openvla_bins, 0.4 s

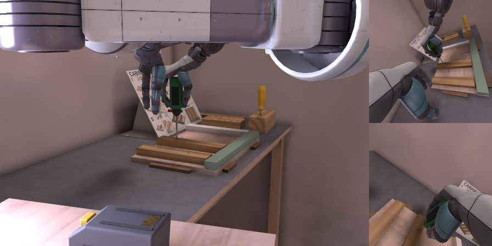R -34 -71 1410, -1 97 24, -90 -11 42, 36, tips 11 27 152, 30 80 154, 7 87 154. L -87 -52 1148, -1 98 21, 19 21 -96, 60, tips 21 -18 154, 29 -98 155, 6 -98 154. Base. Camera 1259, 0 -98 -21

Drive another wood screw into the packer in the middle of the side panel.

128 129 128 128 128 128 44 128 128 128 128 128 128 128 128 128 128 128 128 128 128 128 127 128 128 128 128 128 128 128 128 128 128 128 128
